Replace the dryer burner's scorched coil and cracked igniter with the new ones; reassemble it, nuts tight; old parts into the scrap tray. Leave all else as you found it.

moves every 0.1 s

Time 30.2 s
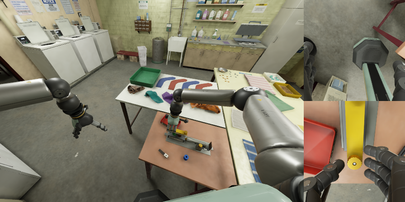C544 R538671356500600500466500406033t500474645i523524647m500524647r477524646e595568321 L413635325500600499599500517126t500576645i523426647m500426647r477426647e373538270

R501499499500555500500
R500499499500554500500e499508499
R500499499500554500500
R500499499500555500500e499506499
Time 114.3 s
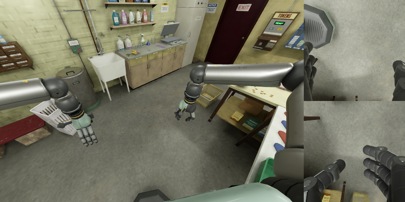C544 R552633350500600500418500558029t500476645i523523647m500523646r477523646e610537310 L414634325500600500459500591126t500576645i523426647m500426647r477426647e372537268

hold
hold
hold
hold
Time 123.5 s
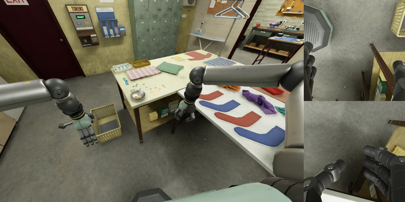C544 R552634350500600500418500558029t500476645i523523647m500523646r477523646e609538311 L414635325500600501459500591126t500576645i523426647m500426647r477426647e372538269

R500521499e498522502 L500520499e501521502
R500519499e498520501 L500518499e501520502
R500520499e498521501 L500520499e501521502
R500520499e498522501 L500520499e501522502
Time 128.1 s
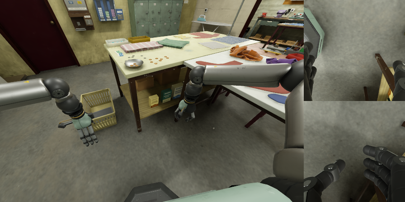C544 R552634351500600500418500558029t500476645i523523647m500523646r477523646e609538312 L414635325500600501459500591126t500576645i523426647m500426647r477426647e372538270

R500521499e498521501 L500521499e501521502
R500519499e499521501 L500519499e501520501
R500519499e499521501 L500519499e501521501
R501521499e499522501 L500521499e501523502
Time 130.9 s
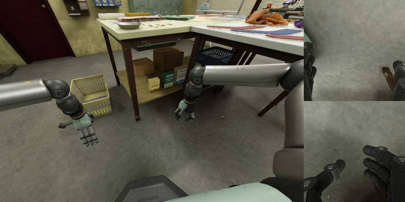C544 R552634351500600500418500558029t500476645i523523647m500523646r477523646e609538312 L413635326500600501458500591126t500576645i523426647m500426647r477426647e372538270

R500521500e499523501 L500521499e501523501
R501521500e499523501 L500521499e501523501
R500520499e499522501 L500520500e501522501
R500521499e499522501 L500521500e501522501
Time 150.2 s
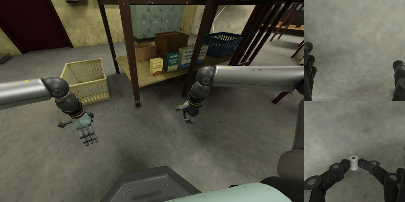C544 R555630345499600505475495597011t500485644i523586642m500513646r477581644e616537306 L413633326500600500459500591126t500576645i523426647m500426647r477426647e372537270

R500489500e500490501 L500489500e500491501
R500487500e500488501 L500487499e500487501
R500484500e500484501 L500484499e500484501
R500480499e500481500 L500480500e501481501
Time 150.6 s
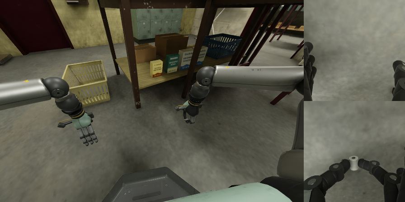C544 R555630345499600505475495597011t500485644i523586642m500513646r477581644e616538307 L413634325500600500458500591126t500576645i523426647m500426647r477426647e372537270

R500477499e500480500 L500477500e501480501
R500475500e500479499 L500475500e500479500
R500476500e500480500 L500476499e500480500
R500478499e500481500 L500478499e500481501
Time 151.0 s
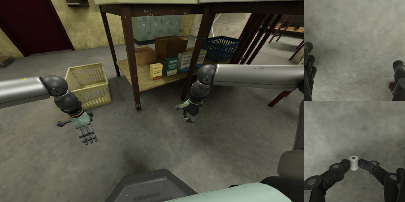C544 R555628345499600505475495597011t500485644i523586642m500513646r477581644e616537306 L413632326500600501458500591126t500576645i523426647m500426647r477426647e372537270

R500480499e500480501 L500480500e501481502
R500479500e499479501 L500479500e501479502
R500479500e499479501 L501479500e501479501
R500479500e500480500 L501479499e501480501
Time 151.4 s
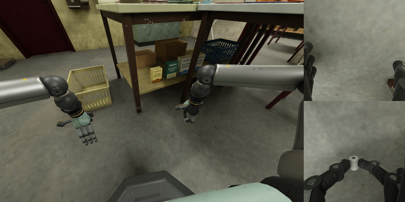C544 R555629345499600505475495597011t500485644i523586642m500513646r477581644e616537306 L413632326500600501458500591126t500576645i523426647m500426647r477426647e372537270

R500481499e500482500 L500481499e500482501
R500482499e500482501 L500481500e500482501
R500479500e500480501 L500479500e500480501
R500477500e500479501 L500478499e501479501
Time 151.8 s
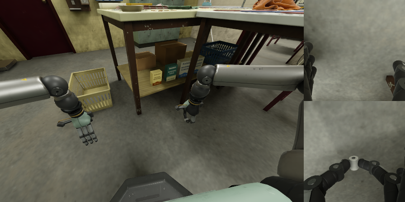C544 R555629345499600505475495597011t500485644i523586642m500513646r477581644e616537306 L413632326500600501458500591126t500576645i523426647m500426647r477426647e372537270

R500478499e500479500 L500479499e501480501
R500480499e499480500 L500480500e501481501
R500481500e499482501 L500481500e501483501
R500483500e500484501 L500482500e500483501
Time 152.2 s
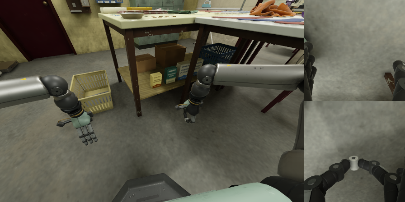C544 R555628345499600505475495597011t500485644i523586642m500513646r477581644e616537306 L413632326500600501459500591126t500576645i523426647m500426647r477426647e372536269

R500482500e500483501 L500482499e500482501
R500480499e500481501 L500480499e500481501
R500477499e500479500 L500478499e500479501
R500478499e499479500 L500478500e501479501
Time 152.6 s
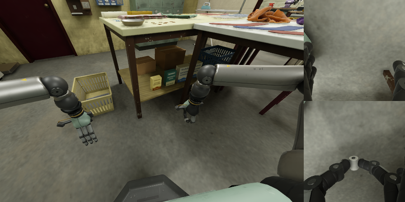C544 R555629345499600505475495597011t500485644i523586642m500513646r477581644e616537306 L413632325500600501458500591126t500576645i523426647m500426647r477426647e372537269

R500483500e499482501 L500482500e501483502
R500481500e499482501 L500481500e500482501
R500481500e500482501 L500481499e500482501
R500479499e500480500 L500479499e500481501
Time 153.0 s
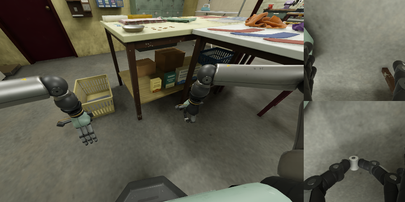C544 R555629345499600505475495597011t500485644i523586642m500513646r477581644e616537306 L413632326500600501458500591126t500576645i523426647m500426647r477426647e372537269

R500479499e500480500 L500479499e501480501
R500481499e499482501 L500481499e501482502
R500480500e499481501 L501480500e501481502
R500480500e499481501 L500480500e501481502
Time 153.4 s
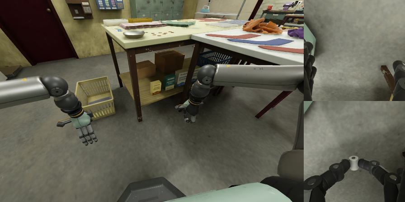C544 R555629345499600505475495597011t500485644i523586642m500513646r477581644e616537306 L413632325500600501459500591126t500576645i523426647m500426647r477426647e372537269

R500480499e499481501 L500480499e501481501
R500481499e500481501 L500481499e500482501
R500479499e500480501 L500479499e501481501
R500479500e499480501 L500479500e501480502
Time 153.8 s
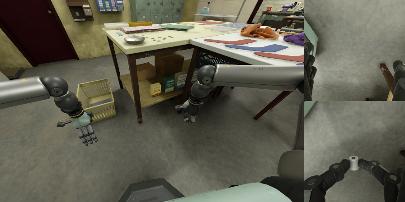C544 R555629345499600505475495597011t500485644i523586642m500513646r477581644e616537306 L413632325500600501458500591126t500576645i523426647m500426647r477426647e372537269

R500479499e499480501 L500479499e501480501
R500480499e499481501 L500480499e501481501
R500480500e499482501 L500480500e501482501
R500481500e499483501 L500481500e501483502
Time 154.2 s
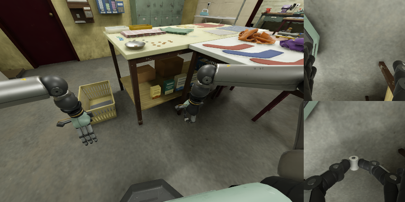C544 R555628345499600505475495597011t500485644i523586642m500513646r477581644e616537306 L413632326500600501458500591126t500576645i523426647m500426647r477426647e372536269

R500483499e499483501 L500483499e501483502
R500482499e500482501 L500482499e501482502
R500480499e500481501 L500480499e501481502
R500479499e499480501 L500479499e501480502
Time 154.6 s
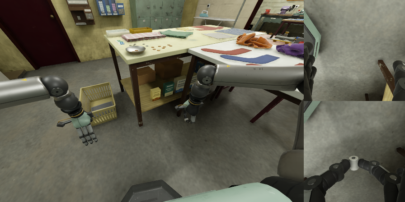C544 R555629345499600505475495597011t500485644i523586642m500513646r477581644e616537306 L413632325500600500459500591126t500576645i523426647m500426647r477426647e372537269

R500481500e499480501 L500481499e501481502
R500483500e499481501 L500484500e501482502
R500487499e499485502 L500488499e501486503
R500490499e499489501 L501490499e501489503
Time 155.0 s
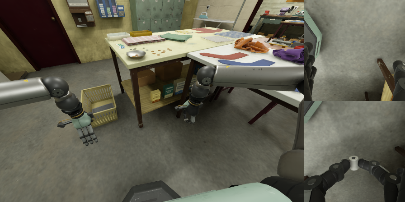C544 R555630345499600505475495597011t500485644i523586642m500513646r477581644e616538306 L413634325500600500459500591126t500576645i523426647m500426647r477426647e372537270

R500494499e500495501 L500493499
R500497499e501499500
Re499500501 L500497500
hold
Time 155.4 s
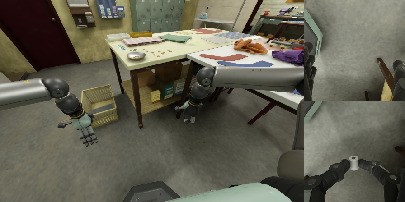C544 R555631345499600505475495597011t500485644i523586642m500513646r477581644e616538306 L413634325500600500458500591126t500576645i523426647m500426647r477426647e372537270

hold
L500499499
hold
R500497500 L500497499
R500494500e499494500 L500494499e501496501
R500490499e499490500 L500491499e501492502
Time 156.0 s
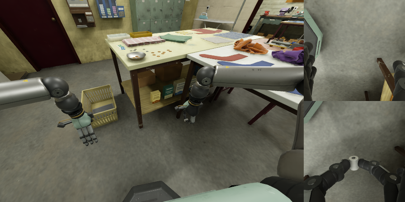C544 R555630345499600505475495597011t500485644i523586642m500513646r477581644e616537306 L413633325500600501458500591126t500576645i523426647m500426647r477426647e372537269

R500487499e500488501 L500488499e501489502
R501485499e500486501 L500485500e501486502
R501483499e500483501 L500482500e501484502
R500479499e499480501 L501479499e501481502
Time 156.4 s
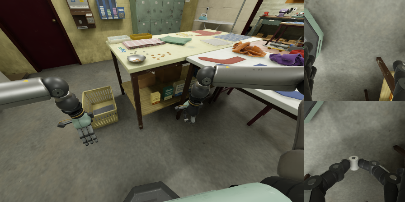C544 R555630345499600505475495597011t500485644i523586642m500513646r477581644e616538306 L413633325500600501459500591126t500576645i523426647m500426647r477426647e372537269

R500476499e499479501 L500476499e501479501
R500473499e500478500 L500473499e501477500
R500476499e499479500 L500476499e501479501
R500479500e499481501 L500480499e501481502
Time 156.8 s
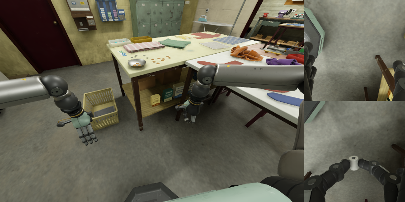C544 R555628345499600505475495597011t500485644i523586642m500513646r477581644e616537306 L413632325500600501459499591126t500576645i523426647m500426647r477426647e372537269

R500481500e499481501 L500481499e501482502
R500482499e499482501 L500481499e501482502
R500481499e499482501 L500481499e501482502
R500481499e499482501 L500481499e501482502
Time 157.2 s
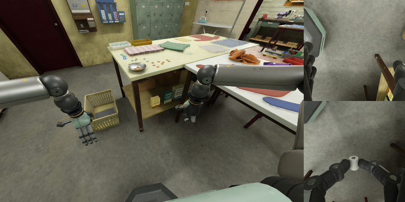C544 R555629345499600505475495597011t500485644i523586642m500513646r477581644e616537306 L413632325500600501459500591126t500576645i523426647m500426647r477426647e372537269

R500479499e499481501 L500479499e501481502
R500480499e499480501 L500479499e501480502
R500478499e499479501 L500478499e501480502
R500478499e499479501 L501479499e501480502
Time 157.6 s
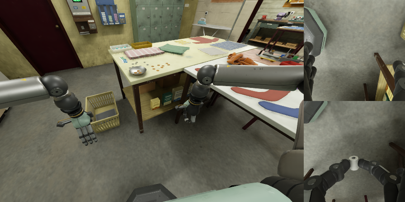C544 R555629345499600505475495597011t500485644i523586642m500513646r477581644e616537306 L413632325500600501459500591126t500576645i523426647m500426647r477426647e372537269

R500480499e499480501 L500480499e501480502
R500478499e499480501 L500478499e501479502
R500478499e499479501 L500478499e501479502
R500479499e499479501 L500480499e501480502
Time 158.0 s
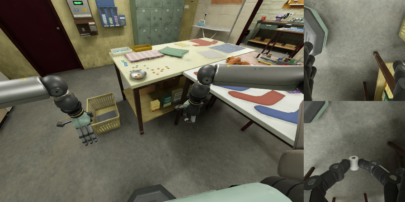C544 R555629345499600505475495597011t500485644i523586642m500513646r477581644e616537306 L413632325500600501458500591126t500576645i523426647m500426647r477426647e372537269

R500478500e499479501 L500478499e501480502
R500478500e499479501 L500477500e501479502
R500479499e499480501 L501479499e501480502
R500479498e499480501 L501480499e501480502
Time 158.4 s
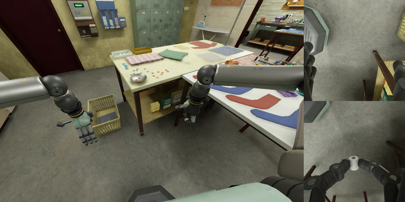C544 R555629345499600505475495597011t500485644i523586642m500513646r477581644e616537306 L413632325500600501458500591126t500576645i523426647m500426647r477426647e372537269

R500479499e499480501 L500479499e501480502
R500479499e499480501 L500479499e501480502
R500480499e499481501 L500480499e501481502
R500480499e499480501 L500480499e501481502
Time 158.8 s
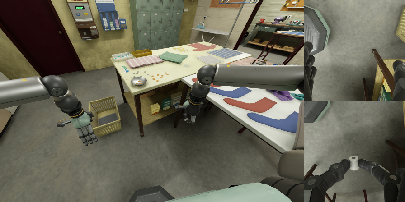C544 R555629345499600505475495597011t500485644i523586642m500513646r477581644e616537306 L414632325500600501459500591126t500576645i523426647m500426647r477426647e372537269

R500478499e499480501 L500478499e501480501
R500480499e499481501 L500481499e501482502
R500481499e499482501 L500481499e501482502
R500482499e499482501 L500482499e501482502
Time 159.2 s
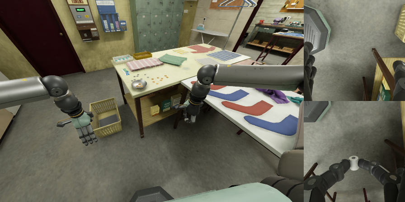C544 R555628345499600505475495597011t500485644i523586642m500513646r477581644e616537306 L413632325500600501458500591126t500576645i523426647m500426647r477426647e372537269

R500482499e499482501 L500481499e501482502
R500480499e499482501 L500480499e501482502
R500481499e499482501 L500480499e501482502
R500480499e499482501 L500480499e501482502
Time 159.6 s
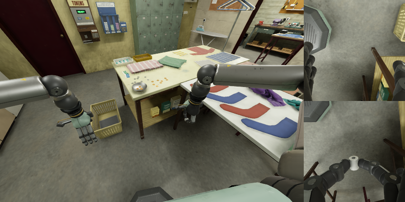C544 R555628345499600505475495597011t500485644i523586642m500513646r477581644e616537305 L413632325500600501459500591126t500576645i523426647m500426647r477426647e372537269

R500482499e499482501 L500482499e501482502
R500482499e499482501 L500482499e501483502
R500482499e499482501 L501482499e501483502
R500482499e499483501 L500483498e501483502
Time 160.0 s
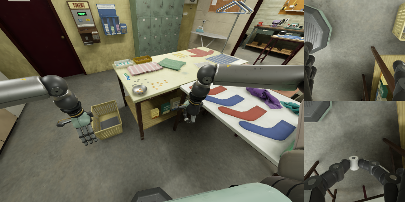C544 R555628345499600505475495597011t500485644i523586642m500513646r477581644e616537305 L413632325500600501458500591126t500576645i523426647m500426647r477426647e372537269

R500482499e499483501 L500482498e501483502
R500482499e499483501 L500482499e501483502
R500482499e499483501 L500482499e501483502
R500482499e499483501 L500481499e501483502
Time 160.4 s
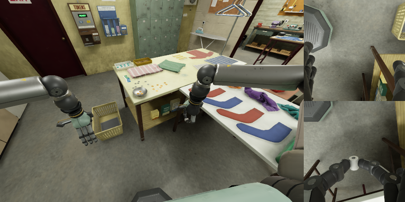C544 R555628345499600505475495597011t500485644i523586642m500513646r477581644e616537305 L413632325500600501459500591126t500576645i523426647m500426647r477426647e372536269

R500482499e499483501 L500482499e501483502
R500484498e499484501 L500485499e501485503
R500487498e499485502 L501487499e501485504
R501491499e499489502 L501491499e501488504
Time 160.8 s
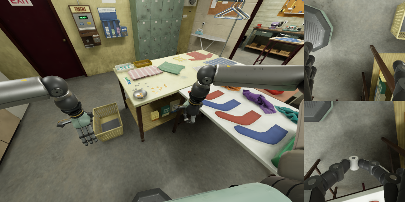C544 R555630345499600505475495597011t500485644i523586642m500513646r477581644e616537306 L413633325500600500458500591126t500576645i523426647m500426647r477426647e372537269

R501494500e498492502 L500494499
hold
hold
hold
hold
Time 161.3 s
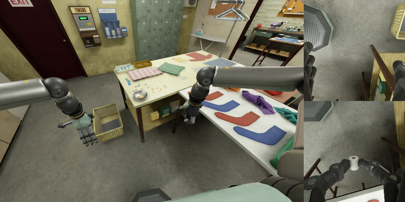C544 R555631345499600505475495597011t500485644i523586642m500513646r477581644e616538306 L413634325500600500459500591126t500576645i523426647m500426647r477426647e372538269

R500496498 L500496499
R500490498e499492501 L500490499e501492502
R500483499e499484501 L501483499e501483502
R500477499e499480501 L501476499e501479502
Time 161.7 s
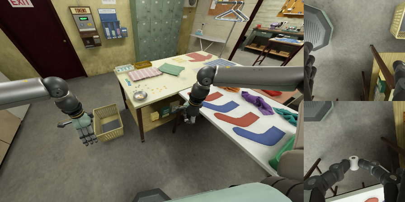C544 R555630345499600505475495597011t500485644i523586642m500513646r477581644e616537305 L413633325500600501458500591126t500576645i523426647m500426647r477426647e372537269

R500473499e499478501 L500473498e501478501
R500474499e499477501 L500475498e501478501
R500478499e499479501 L500479499e502480502
R500481499e499482501 L500481499e502482503
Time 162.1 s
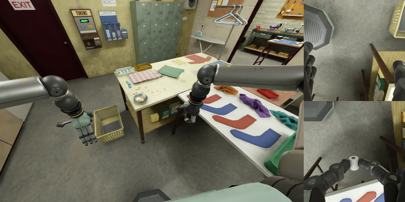C544 R555628345499600505475495597011t500485644i523586642m500513646r477581644e617537305 L413632325500600501459500591126t500576645i523426647m500426647r477426647e372537269

R500482499e499483502 L500482499e501482502
R500481499e499481502 L500481499e501481502
R500481498e499480502 L500481499e501481503
R500486498e498482502 L500485498e501483503
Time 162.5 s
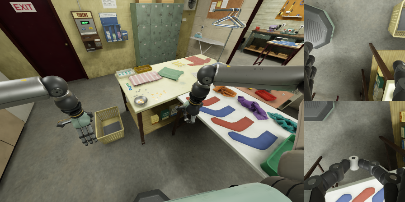C544 R555629345499600505475495597011t500485644i523586642m500513646r477581644e617537305 L413633325500600500458500591126t500576645i523426647m500426647r477426647e372537269

R500493499
hold
R500499499
hold
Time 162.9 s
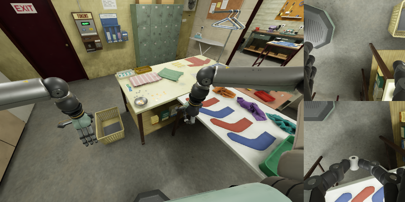C544 R555630345499600505475495597011t500485644i523586642m500513646r477581644e616537306 L413634325500600500458500591126t500576645i523426647m500426647r477426647e372537269

L501498499
hold
B498499501
B494498504
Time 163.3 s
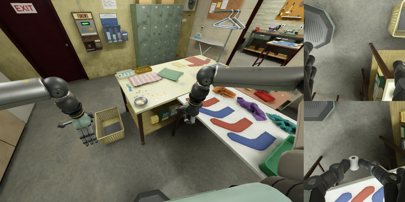C544 R555630345499600505475495597011t500485644i523586642m500513646r477581644e616537305 L414634325500600500459500591126t500576645i523426647m500426647r477426647e372537269

B490498507
R501498497 B486497510
B482496513
B477494516
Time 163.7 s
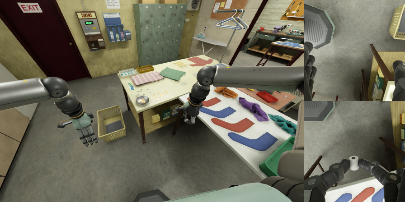C544 R555630344499600505475495597011t500485644i523586642m500513646r477581644e617537305 L414634325500600500459500591126t500576645i523426647m500426647r477426647e372537268

B474494518
B470493521
B466491524
B462490527
